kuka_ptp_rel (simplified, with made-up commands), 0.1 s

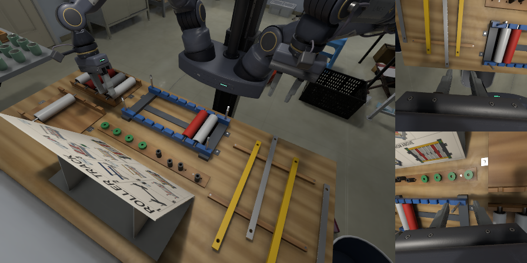R joints -9 42 -28 76 20 60 -22, 575 -236 941, 10 30 -95, 3 -95 -30, 50. L joints 65 37 95 99 -54 97 35, 406 297 1060, 0 0 -100, 2 -100 0, 36. Torso joints 506. Camera 878 279 1372, -57 -27 -77, -50 86 7

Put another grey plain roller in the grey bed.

R: PTP_REL {A1 1.96, A2 1.62, A3 -0.36, A4 -3.04, A5 -0.77, A6 0.24, A7 -1.03}
